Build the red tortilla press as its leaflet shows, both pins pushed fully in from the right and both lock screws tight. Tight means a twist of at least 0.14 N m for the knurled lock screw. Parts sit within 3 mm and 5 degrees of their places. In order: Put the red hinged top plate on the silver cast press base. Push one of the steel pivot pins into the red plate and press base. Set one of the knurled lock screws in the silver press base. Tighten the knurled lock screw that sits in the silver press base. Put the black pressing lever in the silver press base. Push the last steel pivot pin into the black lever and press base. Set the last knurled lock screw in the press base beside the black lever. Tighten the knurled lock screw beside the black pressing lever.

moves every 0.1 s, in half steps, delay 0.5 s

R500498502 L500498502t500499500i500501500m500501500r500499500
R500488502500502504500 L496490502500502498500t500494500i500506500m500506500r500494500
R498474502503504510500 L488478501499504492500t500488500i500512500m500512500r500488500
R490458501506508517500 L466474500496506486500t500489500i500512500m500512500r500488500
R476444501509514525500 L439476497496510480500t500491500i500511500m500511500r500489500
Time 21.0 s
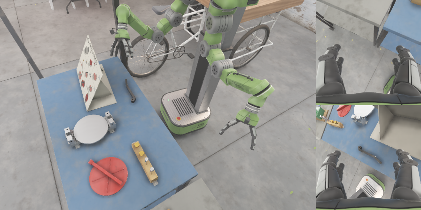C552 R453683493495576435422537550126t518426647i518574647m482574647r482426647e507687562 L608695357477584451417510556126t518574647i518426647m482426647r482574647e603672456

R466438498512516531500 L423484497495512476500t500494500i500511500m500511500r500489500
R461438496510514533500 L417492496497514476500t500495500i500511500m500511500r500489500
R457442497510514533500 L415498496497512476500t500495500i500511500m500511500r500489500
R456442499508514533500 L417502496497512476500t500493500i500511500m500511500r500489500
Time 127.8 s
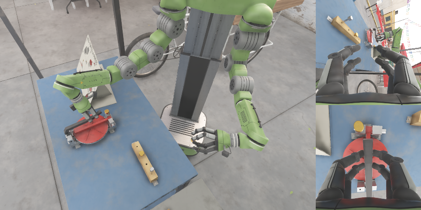C552 R425710392525597500553486416013t518485646i518515646m482515646r482485646e469663440 L555688349404528510478410537036t518526647i518474647m482474647r482526647e619668420

hold
R506494501
hold
hold
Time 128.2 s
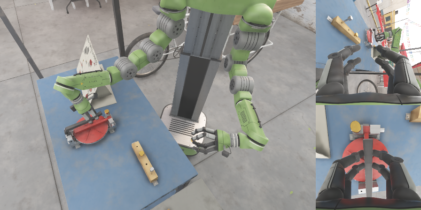C552 R425710392526597499550486414013t518485646i518515646m482515646r482485646e469663440 L555688349404528510478410537036t518526647i518474647m482474647r482526647e619668420

hold
R502500500498500502500
R502508498
R504510500498500502500e504506500
R504510502e504504502
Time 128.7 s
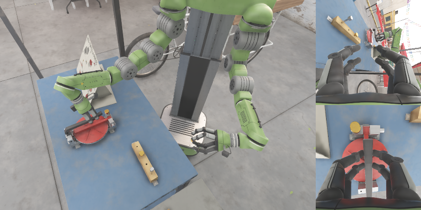C552 R426710392526597499550486414013t518485646i518515646m482515646r482485646e469663440 L555688349404528510478410537036t518526647i518474647m482474647r482526647e619668420

R502508504
R503506506
R500500504
R501498506
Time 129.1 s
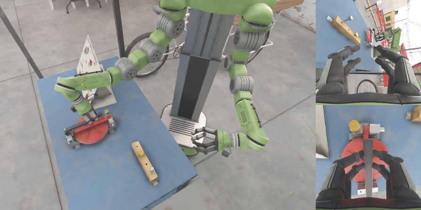C552 R425712391525597499550486415013t518485646i518515646m482515646r482485646e469664440 L555688349404528510478410537036t518526647i518474647m482474647r482526647e619668420

R501496508
R501498508500500502500
R502498502504500504500
R506500497509500507500
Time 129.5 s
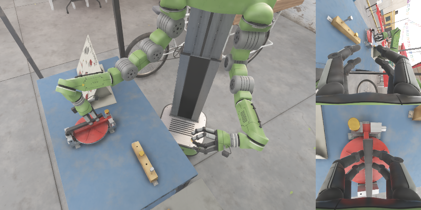C552 R425714391525597498550486415013t518485646i518515646m482515646r482485646e470665440 L555688349404528510478410537036t518526647i518474647m482474647r482526647e619667420

R507502495513500509500
R508506497513500509500
R506508497509500507500
R506512497507502505500
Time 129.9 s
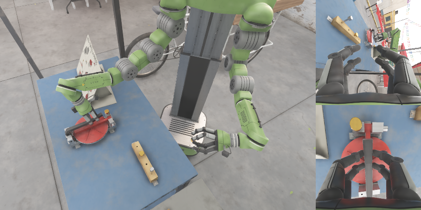C552 R425715392524597499550487415013t518485646i518515646m482515646r482485646e470666441 L555688349404528510478410537036t518526647i518474647m482474647r482526647e619667420

R504512500
R504512502
R502508502
R502504502
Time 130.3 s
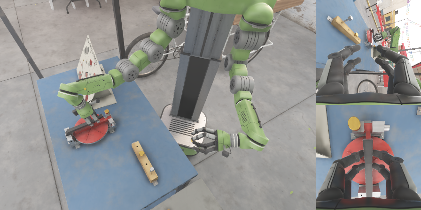C552 R425716391520598507551496414013t518485646i518515646m482515646r482485646e471665438 L555689349404528510478410537036t518526647i518474647m482474647r482526647e619667420

hold
hold
hold
Rt500514494i500480491m500480490r500521490
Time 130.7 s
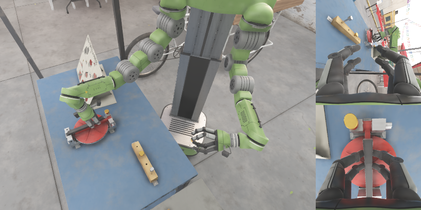C552 R426720391518598510550500414013t518485646i518515646m482515646r482485646e472665437 L555688349404528510478410537036t518526647i518474647m482474647r482526647e619667420

Rt500499500i500499500m500499500r500501500
Ri500501500m500501500r500499500
Rt500499500i500501500m500501500r500499500
Rt500499500i500501500m500501500r500499500
Rt500498500i500502500m500502500r500498500
Rt500491500i500509500m500509500r500491500
hold
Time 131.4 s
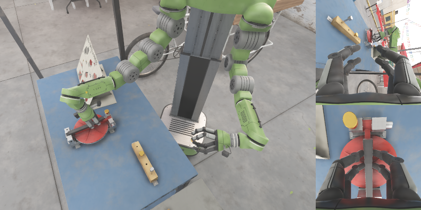C552 R426720391518598510550499413016t518484646i518516646m482516646r482484647e472666437 L555688349404528510478410537036t518526647i518474647m482474647r482526647e619667420

Ri500506500m500506500r500494500
hold
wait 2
R502492502
R502482502
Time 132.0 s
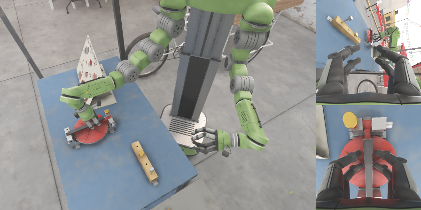C552 R426720391518598510550500414032t518476646i518524647m482524647r482476647e472666437 L555688349404528510478410537036t518526647i518474647m482474647r482526647e619667420

R500470500
R498458498
R496446498500498502500
R498440498498498504500
R515442488493494509500i500498499m500497499r500503499
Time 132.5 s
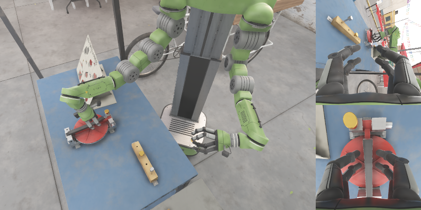C552 R425720391518598510550500414036t518474646i518526647m482526647r482474647e472665437 L555688349404528510478410537036t518526647i518474647m482474647r482526647e619667420

R539444475488488518500t500506499i500490497m500490497r500510497
R565452466485486524500t500501500i500498499m500498499r500503499
R580462460485486524500t500506499i500491498m500491498r500509498
R588474458484486522500t500498501i500504502m500505502r500495502
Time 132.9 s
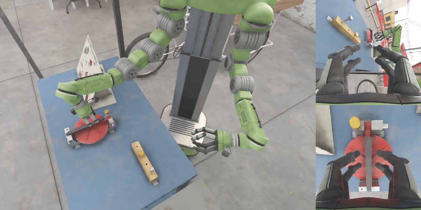C552 R424710390516598510551500414036t518474646i518526647m482526647r482474647e471661436 L555688349404528510478410537036t518526647i518474647m482474647r482526647e619667420

R589482455484486522500
R587488456484486520500t500497501i500506502
R585492456484486518500
R587494456484486518500
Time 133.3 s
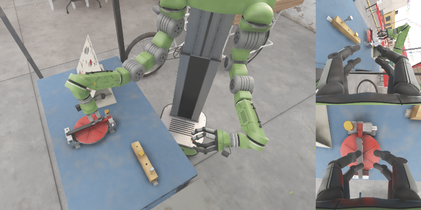C552 R433699383502600500558499419028t518477646i518520645m482520645r482480645e479663437 L555688349404528510478410537036t518526647i518474647m482474647r482526647e619667420

R589496455482486516500
R587496456482488516500
R585498456482488516500
R585500454482488516500
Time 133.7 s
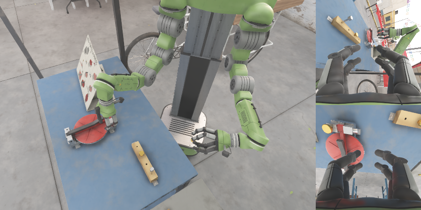C552 R452696373485598487566500425032t518475646i518524647m482524647r482476647e494673437 L555688349404527510478410537036t518526647i518474647m482474647r482526647e619667420

R585502454482488514500
R583504454482486514500
R581506452480486514500
R581508450480488514500
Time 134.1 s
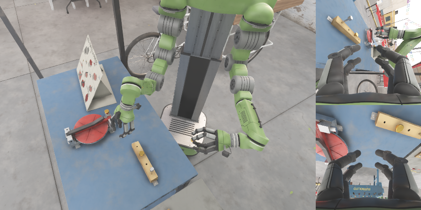C552 R470695362474593473573500432033t518475647i518524647m482524647r482476647e506682437 L555688349404527510478410537036t518526647i518474647m482474647r482526647e619667420

R579512449480488514500
R574518445477486513500
R568524442477486513500
R548526446481490510500
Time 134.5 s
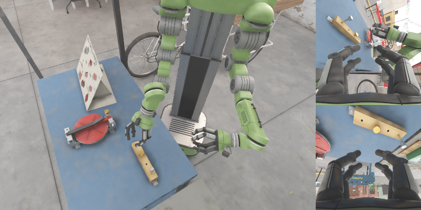C552 R489695351467585458580501439033t518475647i518524647m482524647r482476647e517689438 L555688349404527510478410537036t518526647i518474647m482474647r482526647e619667420

R521528457489494505500
R503520473
hold
hold
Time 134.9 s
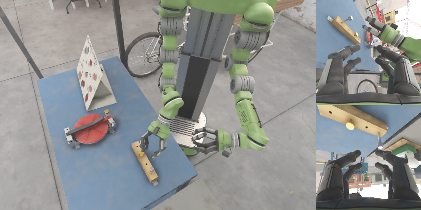C552 R505699338464573442585500447033t518475647i518524647m482524647r482476647e526693440 L555688349404527510478410537036t518526647i518474647m482474647r482526647e619667420

R496500504
R498500502
R496504498
R489512489
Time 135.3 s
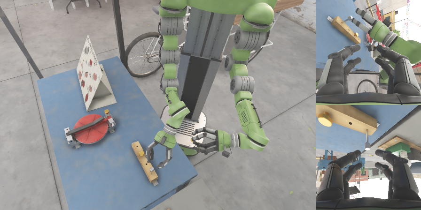C552 R511703330463568437587500450033t518475647i518524647m482524647r482476647e529693439 L555689349404527510478410537036t518526647i518474647m482474647r482526647e619667420

R486520484
R486522482
R486520484
R488516487
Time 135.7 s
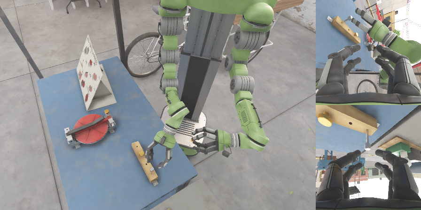C552 R510704330463568436587500450033t518475647i518524647m482524647r482476647e529694440 L555688349404527510478410537036t518526647i518474647m482474647r482526647e619667420

R493512491
R493508495
R496504496
hold
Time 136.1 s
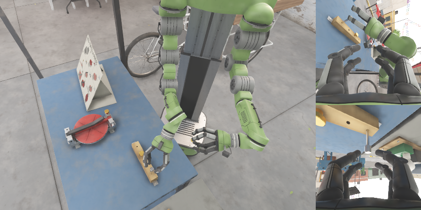C552 R508708326463568437587500450033t518475647i518524647m482524647r482476647e528693438 L555689349404527510478410537036t518526647i518474647m482474647r482526647e619667420

hold
Rt500503500i500497500m500497500r500503500
Rt500508500i500491500m500491500r500509500
Rt500512500i500488500m500488500r500513500
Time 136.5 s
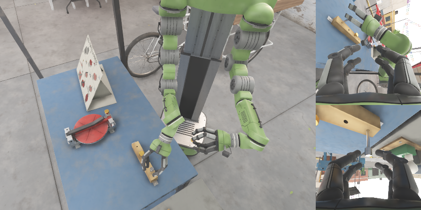C552 R506711323463568436587500450033t518475647i518524647m482524647r482476647e527692437 L555688349404527510478410537036t518526647i518474647m482474647r482526647e619667420

Rt500503500i500496499m500496499r500505499
Rt500512496i500483493m500482493r500518493
Rt500521490i500469484m500470484r500529484
Rt500528484i500462476m500464477r500535477
Ri500463478m500472482r500528482
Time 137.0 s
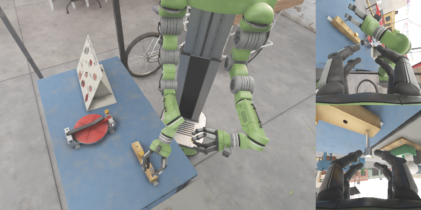C552 R506711323463568436587500450023t518481647i518519647m482520647r482481647e527692436 L555688349404527510478410537036t518526647i518474647m482474647r482526647e619667420

Rt500528484i500463477m500472481
Rt500527485m500472482r500528482
Ri500462477
hold
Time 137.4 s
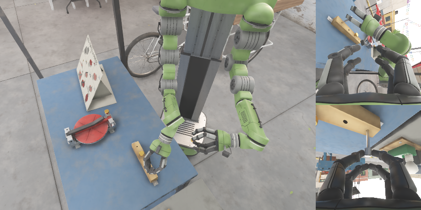C552 R506711323463568436587500450012t518486646i518513645m482505642r482495642e527692436 L555689349404527510478410537036t518526647i518474647m482474647r482526647e619667420

hold
R498498502
R496500502
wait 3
R498490502
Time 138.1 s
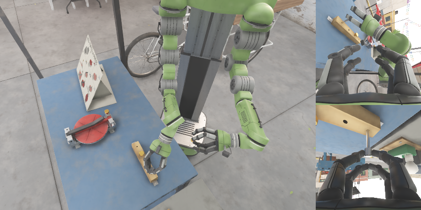C552 R506711323463568436587500450011t518487645i518514645m482505642r482495642e527692437 L555688349404527510478410537036t518526647i518474647m482474647r482526647e619667420

R498478502
R500462502
R500452504
R500442504500500498500
R501440510502502496500
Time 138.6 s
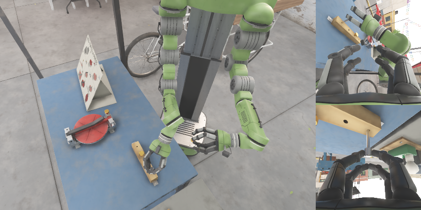C552 R505711323463568436587500450011t518487645i518514645m482505642r482495642e527692437 L555688349404527510478410537036t518526647i518474647m482474647r482526647e619667420

R503436530501508494500
R508436553501514492500
R511448573501516488500
R512462585500516486500
